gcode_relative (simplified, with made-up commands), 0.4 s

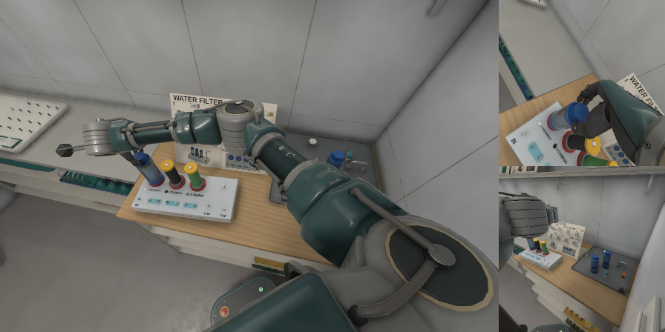R 643 124 208, 0 -1 -100, 99 -17 1, 45, tips 14 16 124, 25 75 126, 6 76 126, -10 43 56, -22 41 51. Base. Head -27 56. Camera 119 -32 738, 50 -25 -83, -45 -89 0

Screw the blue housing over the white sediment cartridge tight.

G91 G1 X-0.1 Y-1.4 Z0.9 A-0.4 B0.2 C40.0 S51.0
M100 (thumb) -0.1 0.9 0.0
M100 (middle) 0.1 -2.0 1.0
M100 (ring) 0.1 -1.7 7.5
M100 (little) 1.5 -2.8 5.8
